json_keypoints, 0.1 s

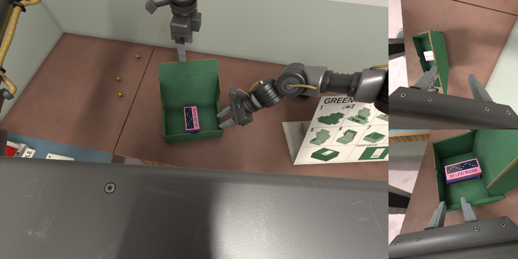R 445 -84 91, -11 61 -78, 98 18 0, 36. L 584 60 308, 0 0 -100, 98 -18 0, 75. Base. Camera 107 3 742, 41 3 -91, 6 -100 0
{"right": {"points": [457.9, -157.6, 185.2, 417.6, -88.7, 91.3, 472.2, -79.0, 91.4]}, "left": {"points": [583.7, 60.5, 428.4, 630.4, 51.9, 308.4, 537.1, 68.5, 308.3]}, "base": [0.0, 0.0, 0.000]}

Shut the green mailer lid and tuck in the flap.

{"right": {"points": [455.9, -154.7, 174.4, 415.5, -86.9, 79.8, 470.3, -77.2, 79.7]}, "left": {"points": [587.8, 61.7, 418.2, 634.5, 53.0, 298.3, 541.2, 69.7, 298.2]}, "base": [0.1, 0.0, 0.000]}
